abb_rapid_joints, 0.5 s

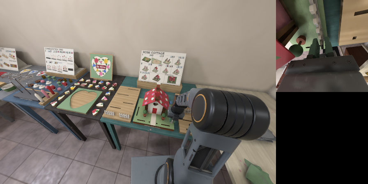R joints 17 9 129 0 41 -2, 382 -98 46, 0 0 -100, -26 -97 0, 19. Torso joints 414. Base. Camera 25 163 630, 75 -3 -66, -4 -100 0
MoveAbsJ [17.1,9.0,129.4,0.3,41.5,-2.4], vmax, fine, tool0;
g_MoveTo 18.5;
Set_torso [414.1];
Set_base [0.0,0.0,0.0];

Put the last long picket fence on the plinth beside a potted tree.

MoveAbsJ [19.7,9.0,121.1,0.1,50.1,12.2], vmax, fine, tool0;
g_MoveTo 26.5;
